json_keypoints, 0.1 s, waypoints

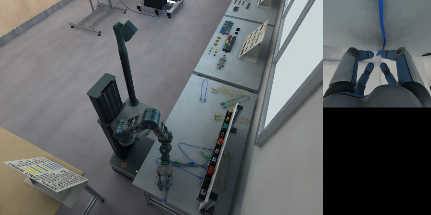R 448 -314 52, 28 -69 -67, 83 -17 52, 32, tips 0 -25 157, 26 0 157, 0 25 157, -25 0 157. Base. Camera 589 -611 1385, -27 53 -81, 90 44 -1
{"arm": {"points": [414.6, -231.6, 132.4, 426.6, -309.5, 38.3, 469.9, -318.4, 65.5], "thumb": [0.0, -25.5, 157.2], "index": [26.2, 0.0, 157.3], "middle": [0.0, 25.5, 157.4], "ring": [-25.4, 0.0, 157.4]}, "base": [0.0, 0.0, 0.000]}

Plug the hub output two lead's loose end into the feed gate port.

{"arm": {"points": [414.5, -231.8, 147.9, 426.2, -309.6, 53.5, 470.3, -318.6, 81.1], "thumb": [0.0, -24.7, 157.2], "index": [26.2, 0.0, 157.2], "middle": [0.0, 25.8, 157.3], "ring": [-26.2, 0.0, 157.3]}, "base": [-0.2, 0.0, 0.000]}
